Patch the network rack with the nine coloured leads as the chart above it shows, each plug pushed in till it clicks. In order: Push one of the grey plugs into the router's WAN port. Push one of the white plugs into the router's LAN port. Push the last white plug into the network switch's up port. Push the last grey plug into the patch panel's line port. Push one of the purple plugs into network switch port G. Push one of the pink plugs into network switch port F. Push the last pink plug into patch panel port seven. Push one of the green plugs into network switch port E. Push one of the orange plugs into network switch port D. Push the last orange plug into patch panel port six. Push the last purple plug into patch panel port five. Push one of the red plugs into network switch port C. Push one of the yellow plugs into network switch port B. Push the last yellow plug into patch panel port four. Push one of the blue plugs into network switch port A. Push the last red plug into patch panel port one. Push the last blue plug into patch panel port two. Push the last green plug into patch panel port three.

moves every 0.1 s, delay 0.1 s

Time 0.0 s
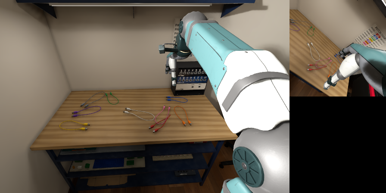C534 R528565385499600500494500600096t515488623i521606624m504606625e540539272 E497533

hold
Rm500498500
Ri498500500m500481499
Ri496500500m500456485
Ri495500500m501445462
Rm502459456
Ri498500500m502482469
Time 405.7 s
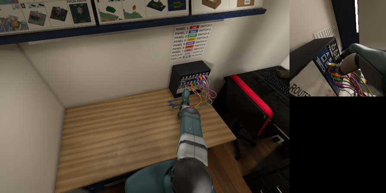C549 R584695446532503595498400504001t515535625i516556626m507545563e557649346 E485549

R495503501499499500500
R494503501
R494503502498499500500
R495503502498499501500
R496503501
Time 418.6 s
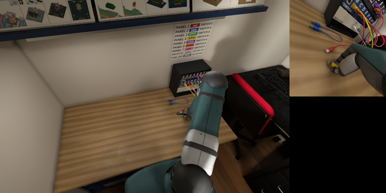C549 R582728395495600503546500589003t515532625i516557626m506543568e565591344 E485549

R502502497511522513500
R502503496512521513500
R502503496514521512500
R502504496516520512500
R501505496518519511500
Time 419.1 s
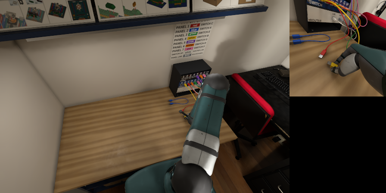C549 R582729395476592530578500562003t515532624i516557626m506543568e568595344 E485549

R500505496520517511500
R500505496521515510500
R500506496523513509500
R499506497523511509500
R499506497522509508500
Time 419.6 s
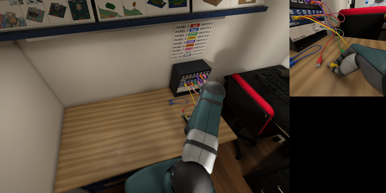C549 R582729394474568569594500535003t516533624i516557626m506543568e570608346 E485549

R500505498519506506500
R500504498515504504500
R499502498509502502500
hold
hold
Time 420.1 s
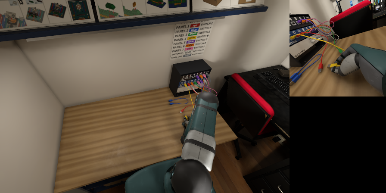C549 R582730394477541588597501525003t516533624i516557626m506543568e570623347 E485549

hold
hold
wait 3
R501498500t500511497i502488496
R502487501t501519494i503480492
R502471503499500500500t502526490i505473487m500501498
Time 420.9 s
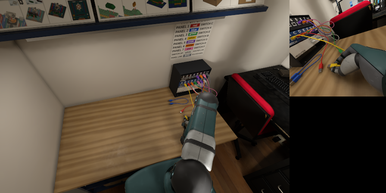C549 R582730394477541588597500525002t516533624i516557626m506543568e570623347 E485549

R503453506497500501500t503526490m500500497
R505441509496500501500t503527490i505473487m500500497
R507437513496500501500m500500497
R510437518496500502500t504527489i505473487m500501498
R514441525495500502500
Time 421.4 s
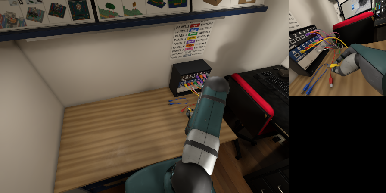C549 R584704397477545586597503524001t513534625i517556626m506544565e569594343 E485549

R518446532494500502500
R522451539494500502500
R524458543495500501500
R524473550499499499500
R522490555504499497500
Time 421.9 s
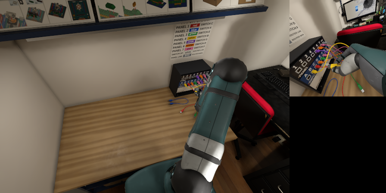C549 R595676416475553581597509524001t513534624i516556626m506545564e564568332 E485549

R515506554507498496500
R508514548508498496500
R502514537507498497500
R499511525506498498500
R499507513
